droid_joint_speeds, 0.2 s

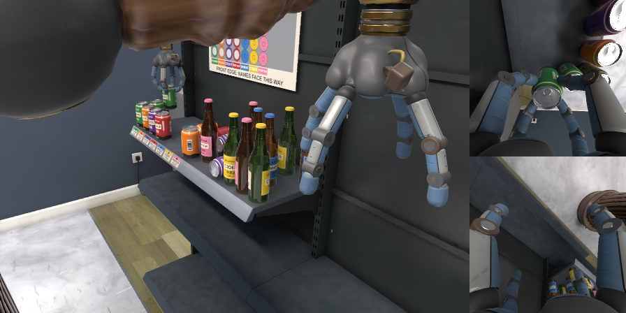R joints 93 91 -78 105 94 -101 -78, 503 -645 299, 0 0 -100, 0 100 0, 195, tips 0 -110 179, 109 0 179, 0 109 179, -109 0 179. L joints 54 100 -116 56 113 -74 44, 778 633 165, 0 0 -100, -68 -74 0, 59, tips 0 39 178, 40 -1 178, 0 -40 178, -39 -1 178. Torso joints 512. Base. Camera 81 -921 502, 53 76 -38, 82 -57 1

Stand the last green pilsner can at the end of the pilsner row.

[0.01, 0.00, 0.00, 0.01, 0.00, 0.00, 0.00, 0.00, 0.000, 0.000, 0.000, 0.000, 0.000, 0.000, 0.000, 0.000, 0.000, 0.000, 0.000, 0.000, -0.04, -0.25, -0.07, -0.07, -0.13, 0.19, 0.01, 0.77, 0.000, 0.000, 0.000, 0.000, 0.000, 0.000, 0.005, 0.001, 0.002, -0.003, 0.009, 0.004, 0.002, 0.000, 0.000, 0.00]
